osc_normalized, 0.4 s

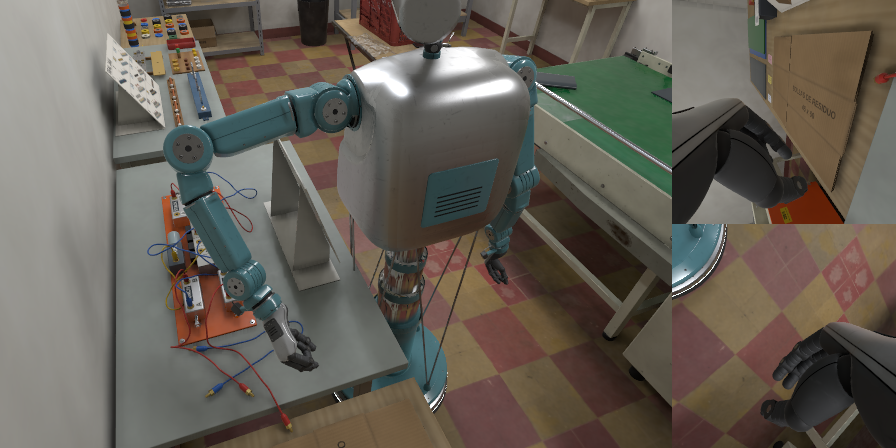R -22 -415 569, -68 -22 -70, 73 -11 -67, 25, tips 15 27 124, 21 67 125, 4 67 126. L -287 395 937, -13 -67 -73, 98 -19 0, 14, tips 15 -26 124, 16 -67 125, 6 -43 74. Base. Camera -797 554 1795, 69 -28 -67, -36 -93 2

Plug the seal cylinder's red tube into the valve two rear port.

[0.000, 0.000, 0.000, 0.000, 0.000, 0.000, 0.47, 0.000, 0.000, 0.000, 0.000, 0.000, 0.000, 0.000, 0.000, 0.000, -0.146, 0.068, -0.055, -0.003, -0.210, -0.298, 0.72, 0.000, 0.000, 0.000, 0.000, 0.000, 0.000, 0.000, 0.000, 0.000, 0.000, 0.000, 0.000]
